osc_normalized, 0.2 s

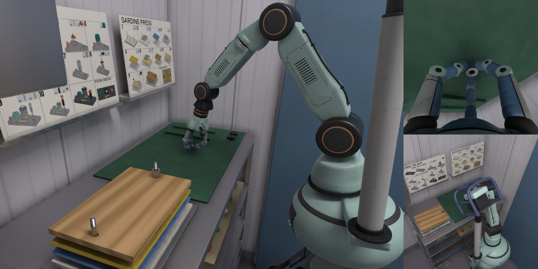R 498 -111 943, 23 -3 -97, 97 10 23, 19, tips 0 -15 146, 15 9 146, -17 10 146. Base. Camera 123 815 1381, 31 -88 -36, -94 -35 4

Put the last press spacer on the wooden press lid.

[-0.001, 0.206, 0.161, -0.020, 0.014, 0.178, 0.94, 0.000, 0.000, 0.000, -0.007, 0.004, -0.003, 0.000, 0.000, 0.000, 0.000, 0.000, 0.000]
